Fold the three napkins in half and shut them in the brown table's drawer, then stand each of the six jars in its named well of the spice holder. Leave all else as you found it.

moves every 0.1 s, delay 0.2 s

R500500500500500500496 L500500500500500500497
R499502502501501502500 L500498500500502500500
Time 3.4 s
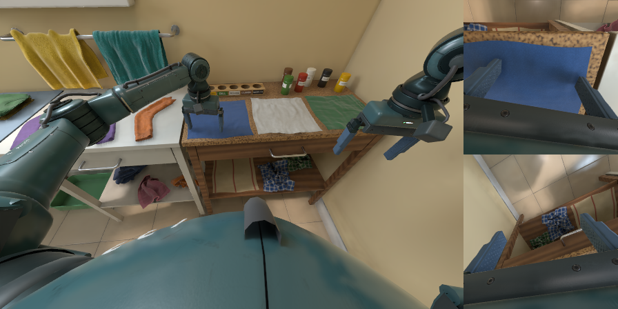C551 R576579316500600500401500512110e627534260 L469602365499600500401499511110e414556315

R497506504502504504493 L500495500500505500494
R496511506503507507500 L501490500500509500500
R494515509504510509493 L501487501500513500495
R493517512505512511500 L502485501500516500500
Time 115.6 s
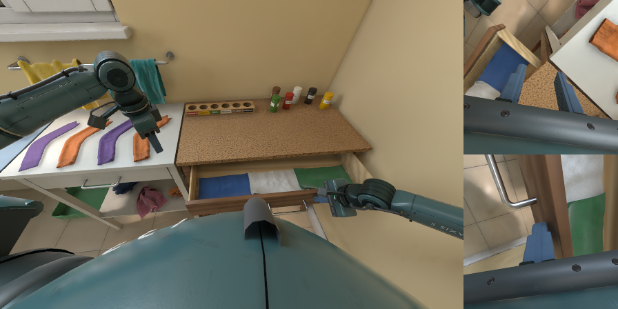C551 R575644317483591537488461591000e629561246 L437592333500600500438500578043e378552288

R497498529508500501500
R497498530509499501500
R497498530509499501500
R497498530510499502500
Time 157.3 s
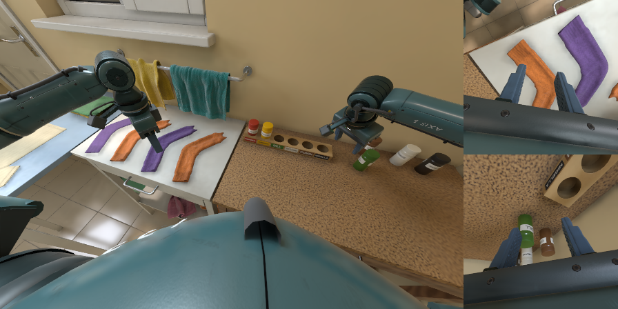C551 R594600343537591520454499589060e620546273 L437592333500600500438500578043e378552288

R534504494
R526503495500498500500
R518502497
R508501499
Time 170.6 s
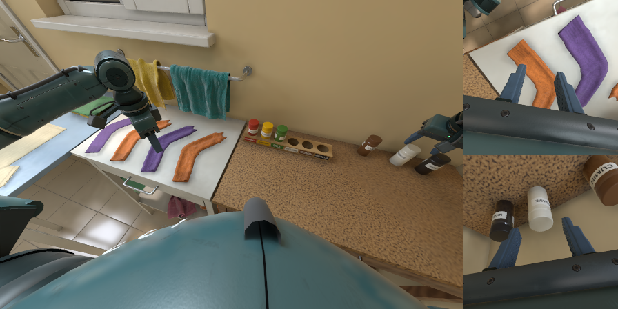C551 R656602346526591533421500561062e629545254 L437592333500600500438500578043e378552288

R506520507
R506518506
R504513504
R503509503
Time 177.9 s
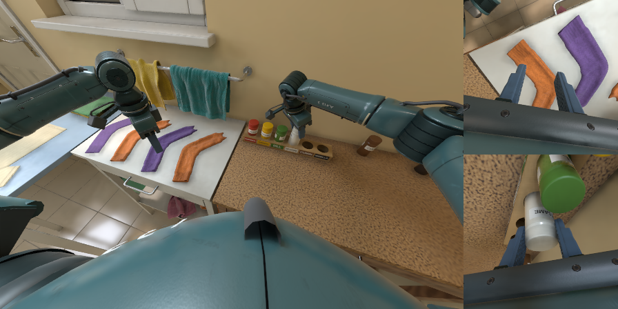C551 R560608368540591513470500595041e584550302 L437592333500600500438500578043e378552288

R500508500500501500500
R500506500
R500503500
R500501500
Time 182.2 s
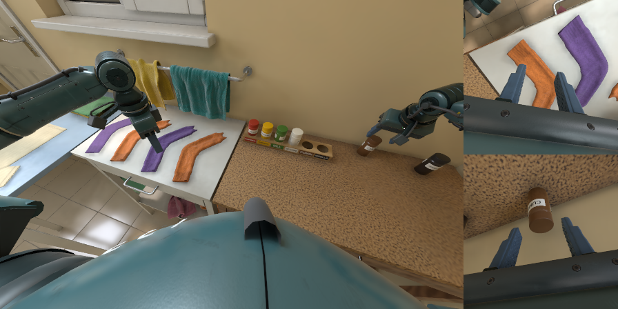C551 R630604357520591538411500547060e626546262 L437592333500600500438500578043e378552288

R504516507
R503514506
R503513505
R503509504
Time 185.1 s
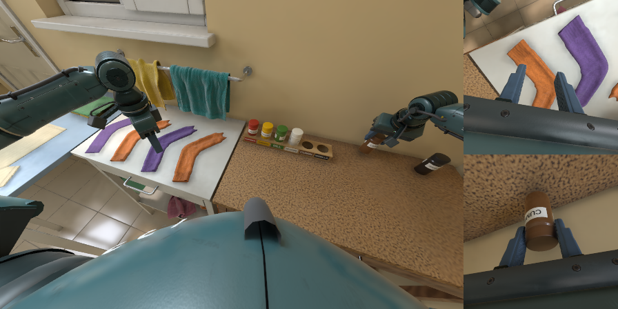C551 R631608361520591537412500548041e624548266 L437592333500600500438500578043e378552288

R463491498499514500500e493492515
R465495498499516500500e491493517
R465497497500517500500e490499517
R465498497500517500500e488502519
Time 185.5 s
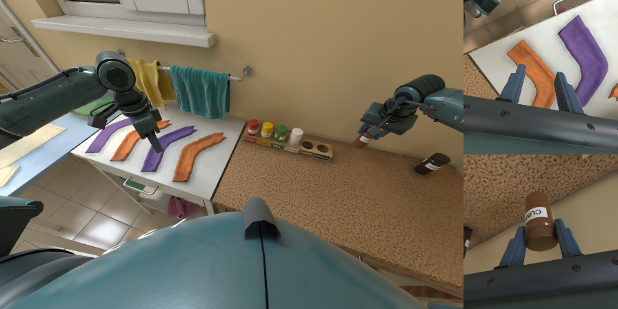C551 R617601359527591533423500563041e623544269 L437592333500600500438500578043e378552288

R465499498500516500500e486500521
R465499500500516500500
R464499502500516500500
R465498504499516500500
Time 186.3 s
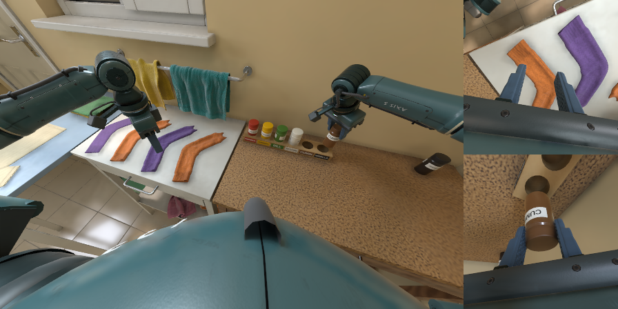C551 R588600359539591516460500592041e608544288 L437592333500600500438500578043e378552288

R479508507500504500500
R486505505
R493502502501501500500
R497501501
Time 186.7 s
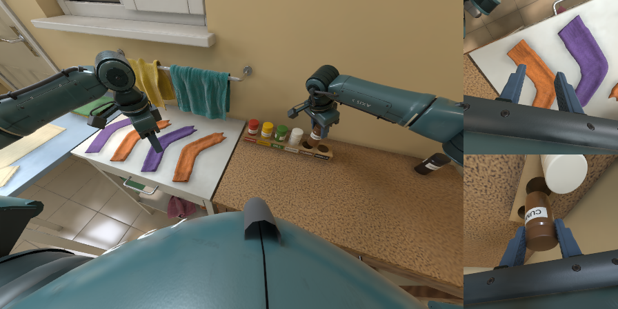C551 R576603363540591513469500595041e598546295 L437592333500600500438500578043e378552288

hold
hold
hold
hold
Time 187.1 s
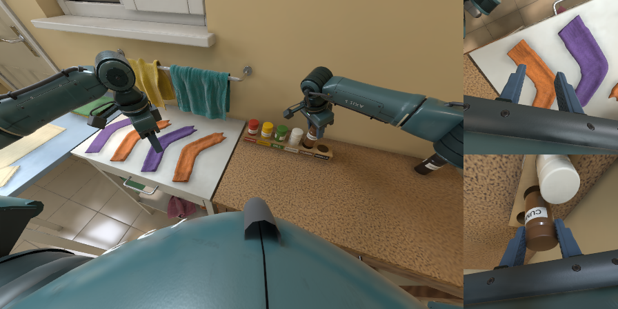C551 R574604363540591513470500595041e596547296 L437592333500600500438500578043e378552288

R501499500
hold
hold
R500499500
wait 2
R499502500
R499504499
R499506499
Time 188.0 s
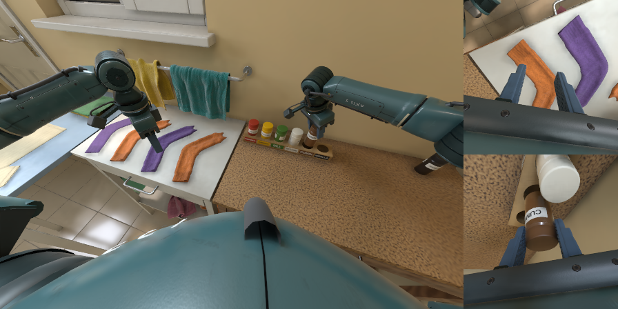C551 R574603363540591513470500595041e596547296 L437592333500600500438500578043e378552288

R500506500
R500506500
R500506500
hold
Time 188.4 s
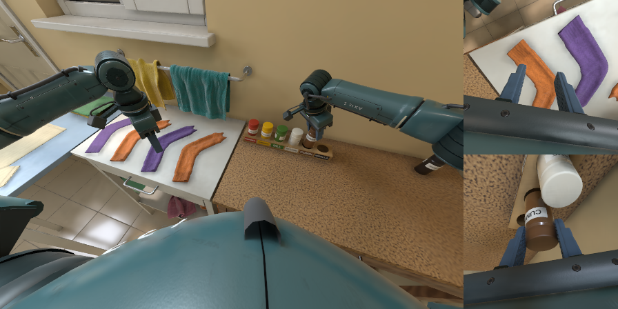C551 R574606363540591513470500595041e596548296 L437592333500600500438500578043e378552288

hold
hold
R500501500
R500504500
R500507500
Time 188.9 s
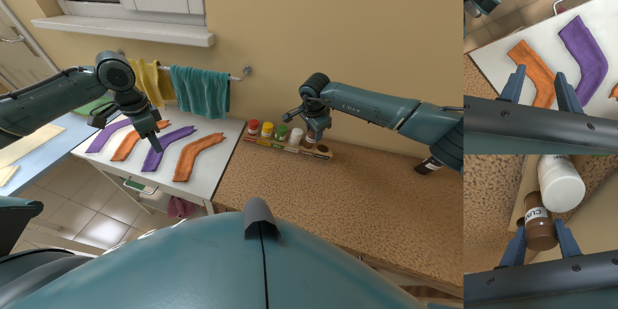C551 R574607363540591513470500595041e596549296 L437592333500600500438500578043e378552288

R500509500
R500509500
R500508500
R500505500
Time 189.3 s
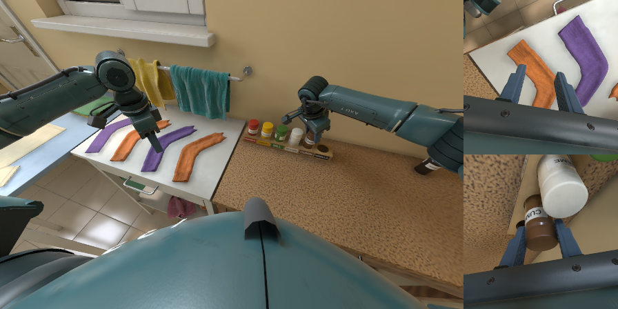C551 R574610363540591513470500595041e596550296 L437592333500600500438500578043e378552288

R500504500
hold
hold
hold
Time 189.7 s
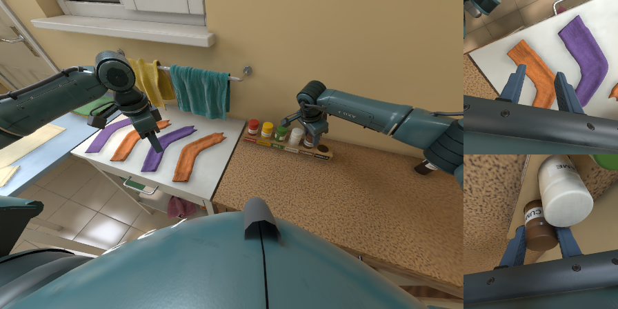C551 R574613363540591513470500595042e596551296 L437592333500600500438500578043e378552288

R500501500499500500512
R500500500
hold
hold
hold
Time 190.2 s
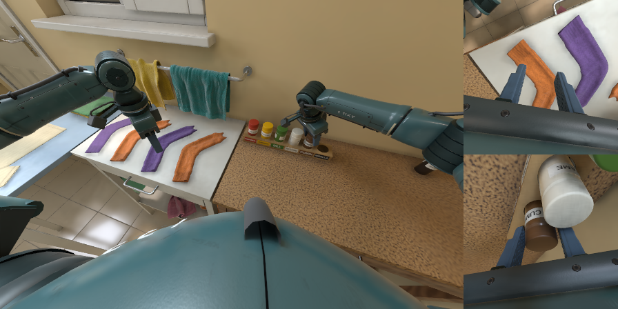C551 R574613363541591512470500595051e595551297 L437592333500600500438500578043e378552288

R496490499
R491480498
R488474496
R491475495500499500500
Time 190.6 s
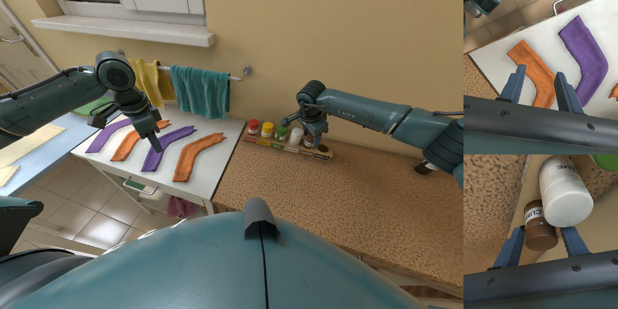C551 R573611363541591512470500595053e595550297 L437592333500600500438500578043e378552288

R501483494500497500500
R511491492500496500503
R522495489500495500500
R530496487500495500500
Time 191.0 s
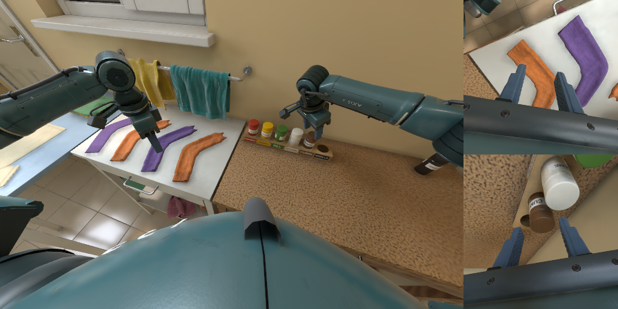C551 R570602361540590513468500595053e596546296 L437592333500600500438500578043e378552288

R538497484500495500500
R543497483500495501500
R547497482500495501500
R550498482500495500504
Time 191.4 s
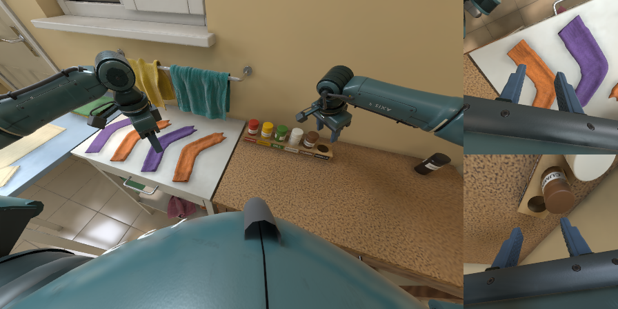C551 R582600356539590516461500592056e607545288 L437592333500600500438500578043e378552288

R551499481500495500500
R549499482500495500503
R548499483500495500500
R544500485500495500500
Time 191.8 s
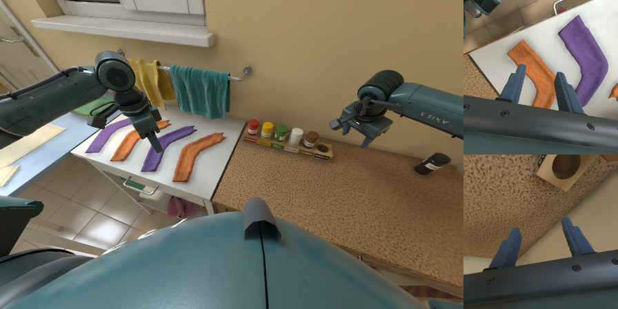C551 R603599349537591519454500589060e620544273 L437592333500600500438500578043e378552288

R541500487500495500500
R539500489500495500500
R539501490500495500500
R540502490500495500500
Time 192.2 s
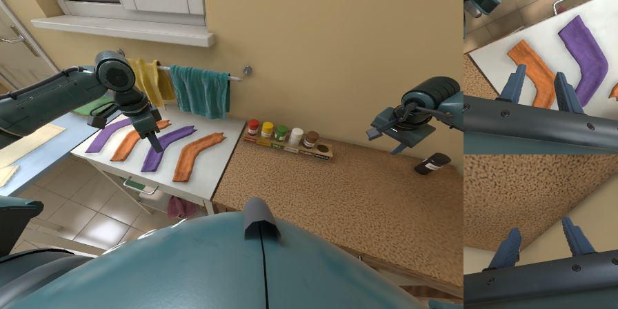C551 R622599343536591522448500585062e627543259 L437592333500600500438500578043e378552288

R539502492500495500500
R540502493500495500500
R540502494501495500500
R541502494501495499500
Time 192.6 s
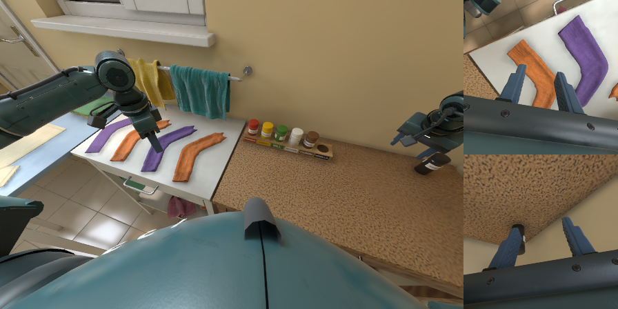C551 R639599339534591525441500581062e630543251 L437592333500600500438500578043e378552288

R540503495500495500500
R539504497500495500500
R536504498500495500500
R531503498500496500500
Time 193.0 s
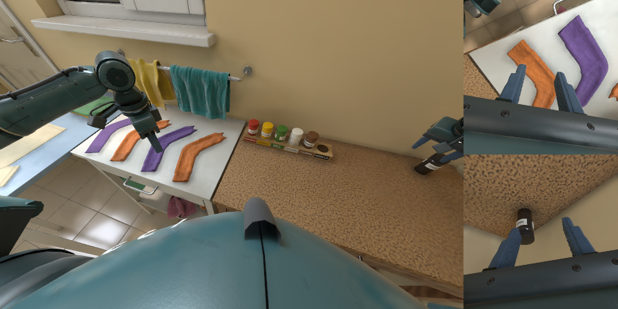C551 R657600337532591527435500576062e631544247 L437592333500600500438500578043e378552288

R524502499500497500500
R517502499501498499500
R509501499
R503500499500500500500
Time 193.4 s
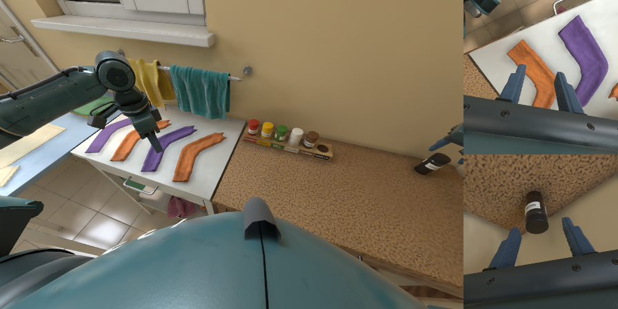C551 R670602336530591529431500572062e630545249 L437592333500600500438500578043e378552288

hold
hold
R502505502
R504510503500500500497
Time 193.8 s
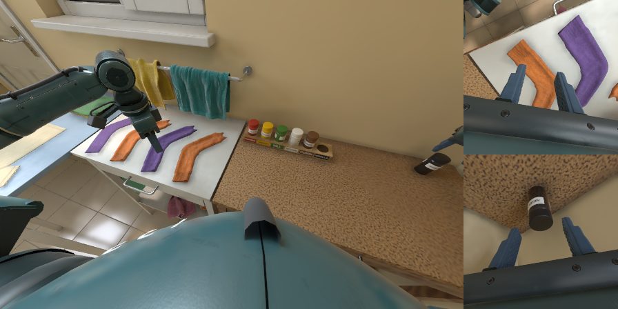C551 R673602336530591529430500572062e630545250 L437592333500600500438500578043e378552288

R505517505e497501508
R506520506
R507519506
R506518505
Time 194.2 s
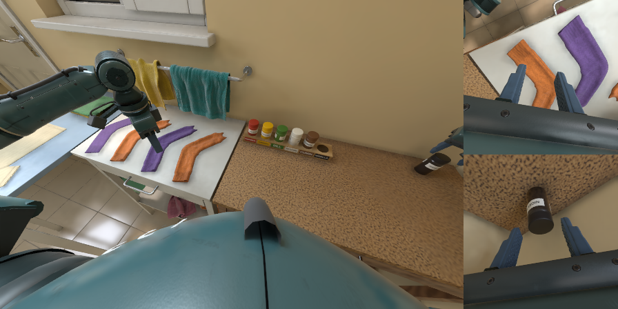C551 R674606337530591529430500571059e630546252 L437592333500600500438500578043e378552288

R505514504
R503509503
R502504501
hold
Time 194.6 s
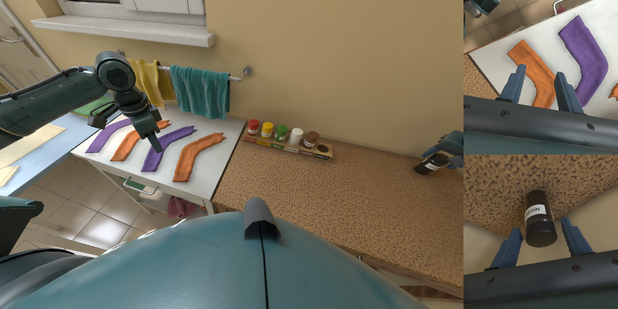C551 R677614340530591529430500572059e628549258 L437592333500600500438500578043e378552288

hold
R500500500
R500500500500500500496
hold
hold
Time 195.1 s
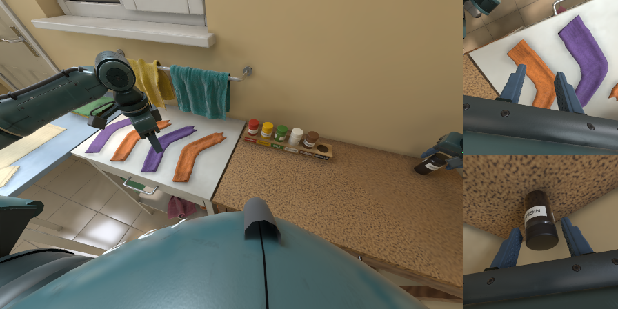C551 R677614340530591529430500571059e628549258 L437592333500600500438500578043e378552288

R500500500500500500496
hold
R500500500500500500496
hold
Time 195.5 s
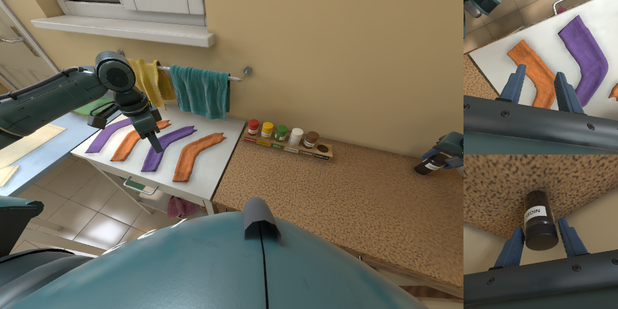C551 R677614340530591529430500571051e628549258 L437592333500600500438500578043e378552288

R500500500500500500496
hold
R500500500500500500496
hold
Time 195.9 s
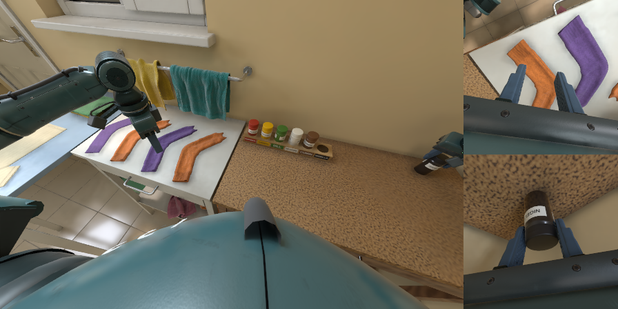C551 R677614340530591529430500571043e628549258 L437592333500600500438500578043e378552288

R500500500500500500496
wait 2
R499491499
R497482499
R490474497500503500500
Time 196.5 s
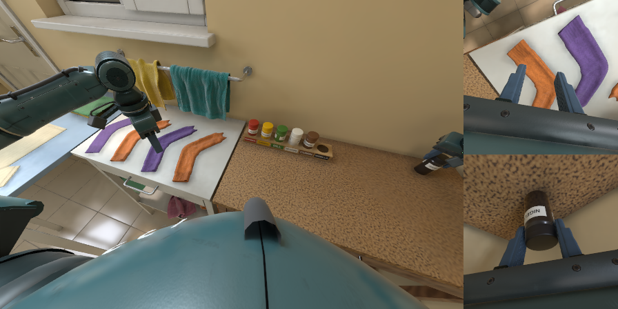C551 R677614340530591529430500571042e627549258 L437592333500600500438500578043e378552288

R480472496500505500500
R470476497500507500500
R464484499500507500500
R463492504499507500500
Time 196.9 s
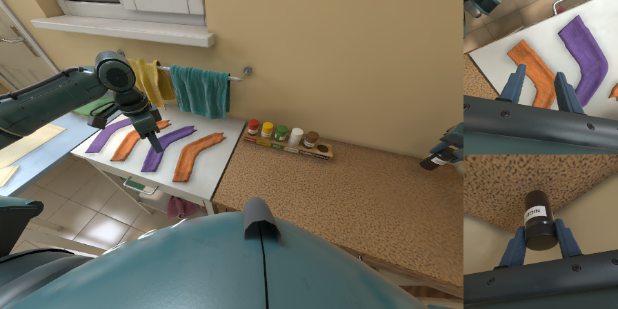C551 R671604339532591528434500575042e629545253 L437592333500600500438500578043e378552288

R464497507499506500500
R463498510500506500500
R462498510500506500500
R462498510500506500500
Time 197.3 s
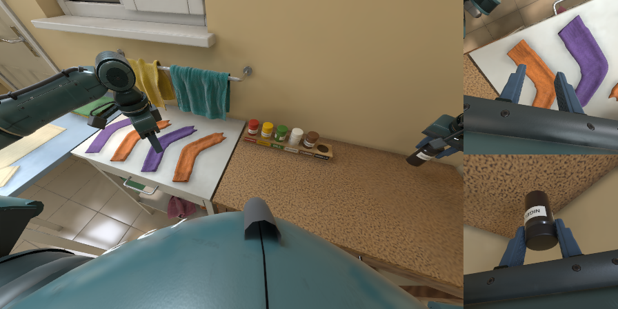C551 R655601340534591525441500581042e630544252 L437592333500600500438500578043e378552288

R460498511500506500500
R460499511500506500500
R461499512499505500500e493496520
R460499512499505500500
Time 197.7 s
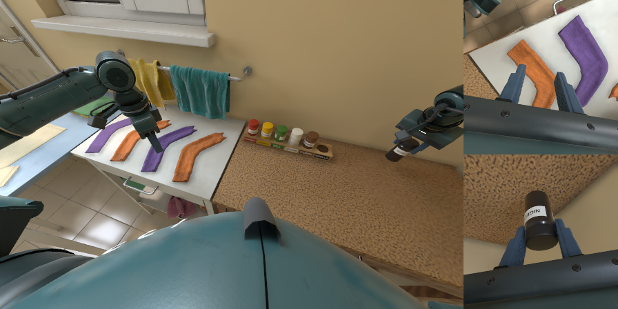C551 R639600344537590522449500586042e628544257 L437592333500600500438500578043e378552288

R459498512500506500500
R459499512500506500500
R459500513500506501500
R460500513500506501500
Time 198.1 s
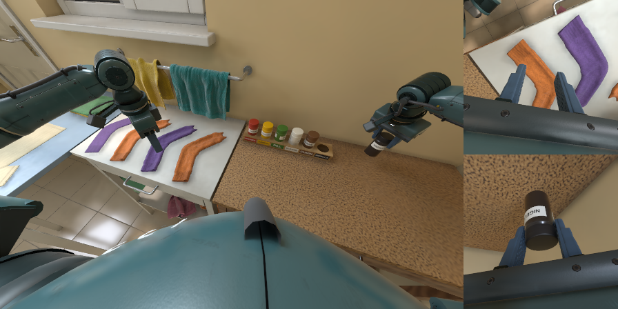C551 R622599349538590519456500590042e624542266 L437592333500600500438500578043e378552288

R461500513500505500500
R462501512500505500500
R463502512500505500500
R466505511500504500500
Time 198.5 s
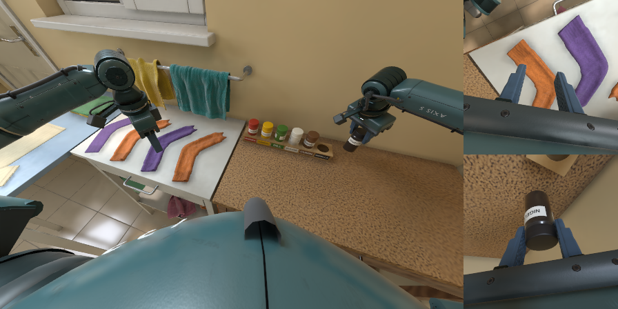C551 R604599354539591515464500593042e617543277 L437592333500600500438500578043e378552288

R472508510500503500500
R479508507500502500500
R485505505
R492502502
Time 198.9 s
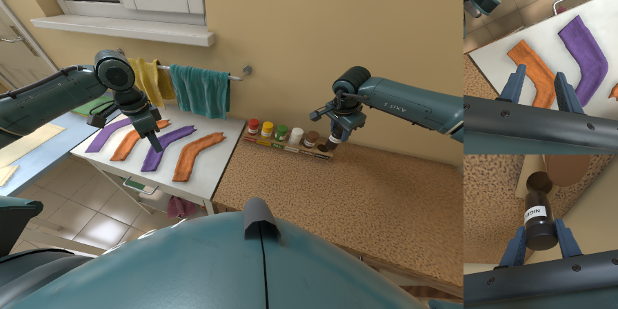C551 R591602358540591513469500595042e609544286 L437592333500600500438500578043e378552288

hold
R500500500
R500500500500501500500
hold
hold
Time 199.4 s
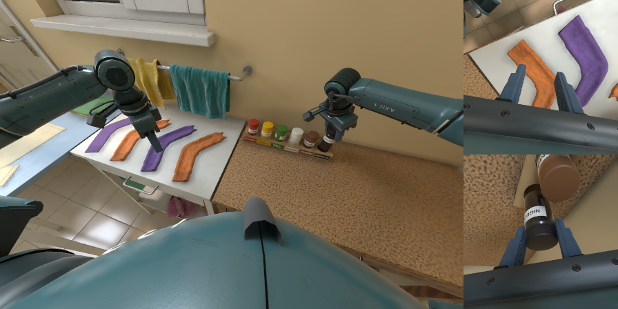C551 R588603359540591513470500595042e606545289 L437592333500600500438500578043e378552288

R500502500
R500504500
R499506500
R499506500
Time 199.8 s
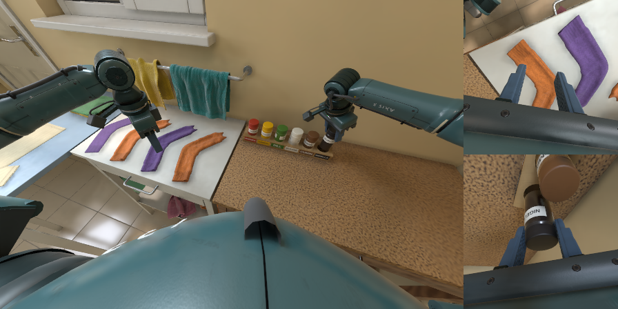C551 R588603359540591513471500596042e606545289 L437592333500600500438500578043e378552288

R500506500
R500505501
R500503501
hold
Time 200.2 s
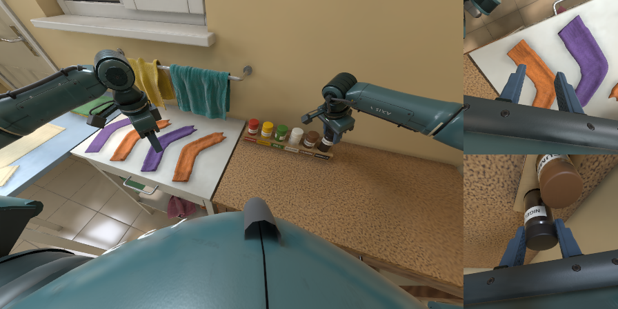C551 R588606359540591512470500596042e606547289 L437592333500600500438500578043e378552288

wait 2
R500501499
R500503500
R500505500
R500506500
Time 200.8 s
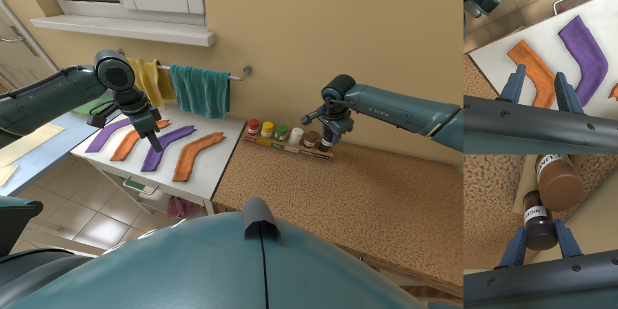C551 R588607359540591513470500596042e606547289 L437592333500600500438500578043e378552288

R500507500
R500507500
R500506500
R500505500
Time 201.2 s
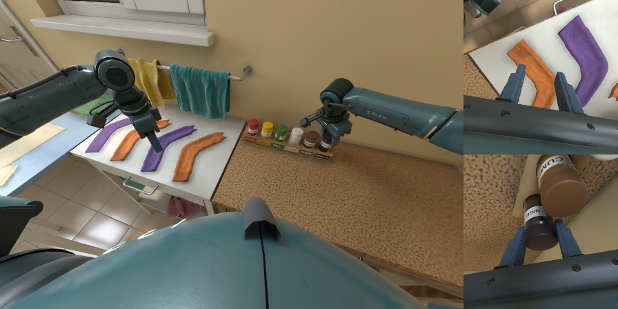C551 R588610359540591512470500596042e606548289 L437592333500600500438500578043e378552288

R500504500
R500503500
hold
hold
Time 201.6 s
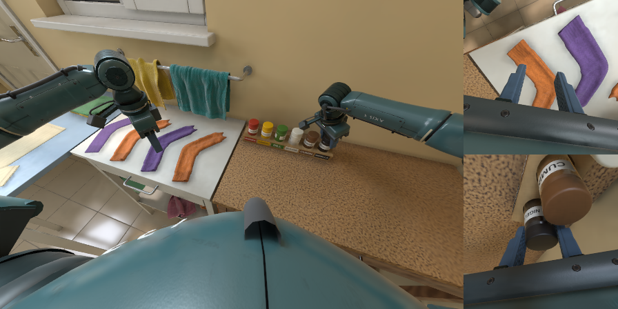C551 R588612359540591513470500595042e605549289 L437592333500600500438500578043e378552288

R500501500500500500511
R501500500
hold
hold
hold
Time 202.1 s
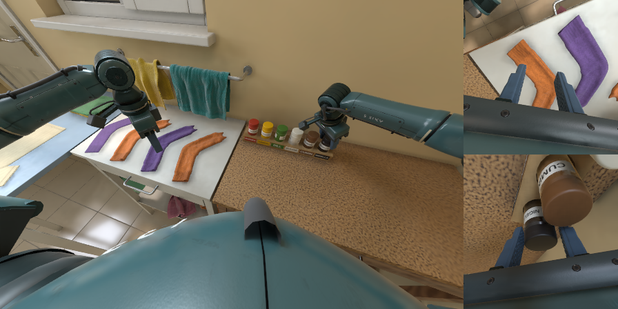C551 R588612359540591513470500595053e605549289 L437592333500600500438500578043e378552288

R495490500 L500500500500500500505
R491481499 L500500500500500500513
R487473497500499500500
R487470493500498500510 L500500500500500500512
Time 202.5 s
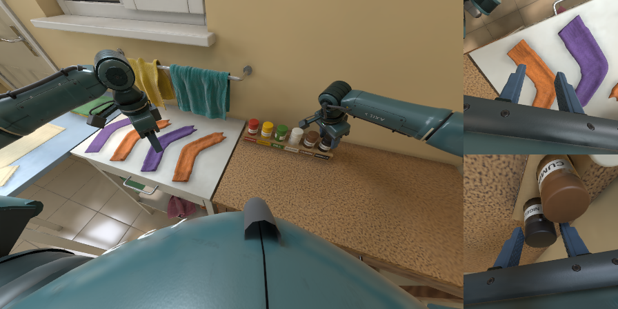C551 R587609359540591513470500596053e605549289 L437592333500600500438500578048e378552288

R490474489499493501500
R493482486499488501518 L500500500500500500509
R494486482499485501500
R494487479499485501510 L500500500500500500509
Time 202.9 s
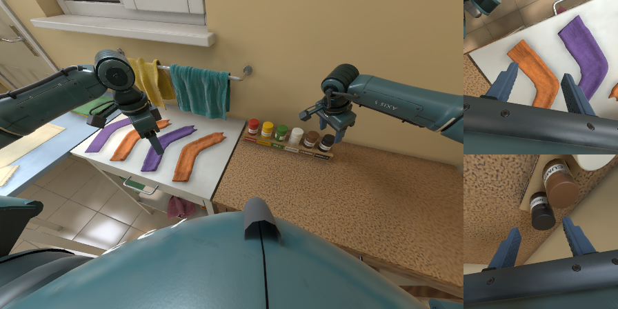C551 R582598355539591515464500593067e607544289 L437592333500600500438500578069e378552288

R495488475498485502500
R495489472498485502510 L500500500500500500509
R496491467499485502500
R498493464499485501510 L500500500500500500510
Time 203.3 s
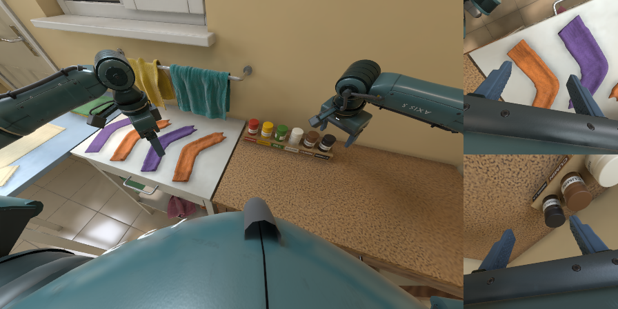C551 R580593346532592522444501583086e614541282 L437592333500600500438500578086e378552288

R500494460498485501500
R501495457498485502508 L500500500500500500507
R503496457498486502500
R504498460499488501503 L500500500500500500503
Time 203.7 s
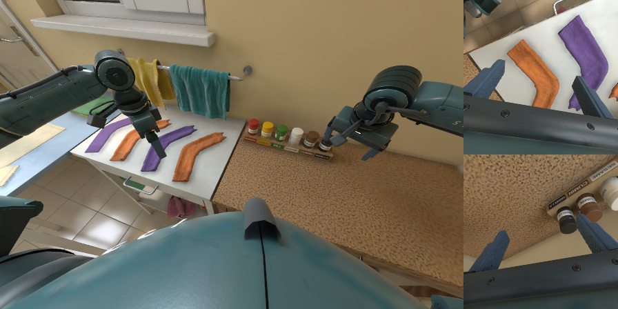C551 R579590330525593527427501568104e623540269 L437592333500600500438500578105e378552288

R504500469499491501500 L500500500
R504501478499494501500
R503500488
hold
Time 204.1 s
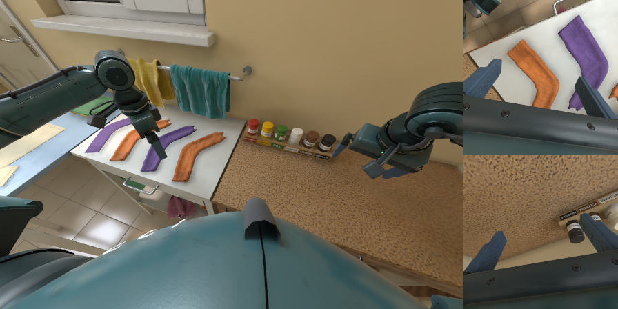C551 R581589315519594529417500555110e629540254 L437592333500600500438500578110e378552288

R500500500
hold
hold
hold
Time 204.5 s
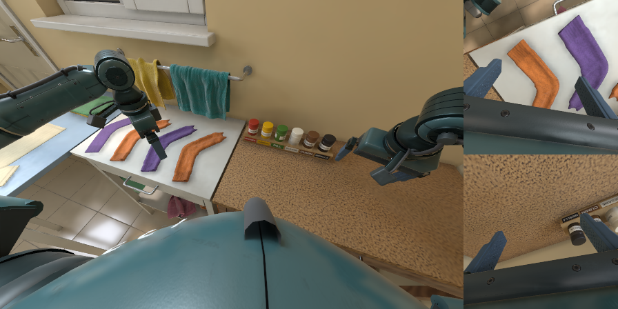C551 R582589312518594529416500554110e630541250 L437592333500600500438500578110e378552288

hold
hold
hold
hold
